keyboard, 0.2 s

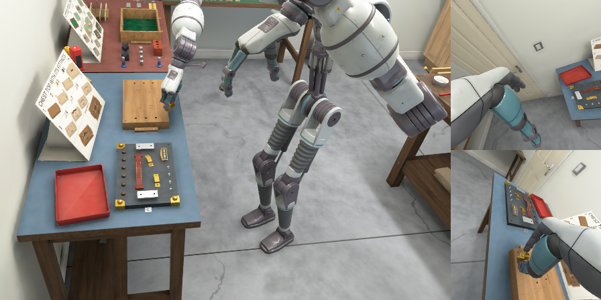R -147 1002 1481, -13 99 6, -38 1 -93, 15, tips 22 33 153, 23 80 155, 9 56 78. L 112 491 859, 0 100 0, 86 0 51, 119, tips 21 14 152, 30 -130 154, 6 -130 154. Base. Camera 1906, 6 64 77, 99 -10 0

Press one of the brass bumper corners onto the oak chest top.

R> a15 w29 i3 e2 j7 x15
